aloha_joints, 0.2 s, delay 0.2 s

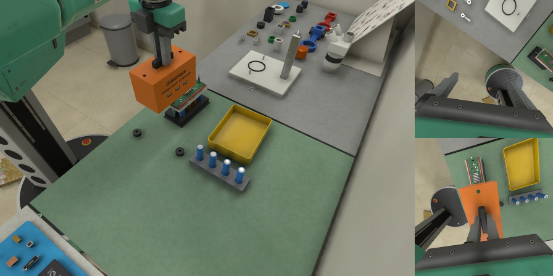R joints 114 22 -96 104 -68 87 17, 497 -15 246, 0 0 -100, 90 -44 0, 13. L joints 120 70 -94 110 108 -109 42, 479 403 305, 0 0 -100, 0 -100 0, 110. Torso joints 533. Camera 686 -494 582, -10 62 -78, 98 19 3
[2.092, 1.228, -1.639, 1.912, 1.888, -1.903, 0.733, 1.00, 1.995, 0.377, -1.683, 1.823, -1.179, 1.523, 0.297, 0.12, 0.533]

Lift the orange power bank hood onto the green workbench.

[2.091, 1.229, -1.640, 1.911, 1.887, -1.903, 0.730, 1.00, 1.959, 0.569, -1.743, 2.029, -1.257, 1.474, 0.299, 0.06, 0.533]
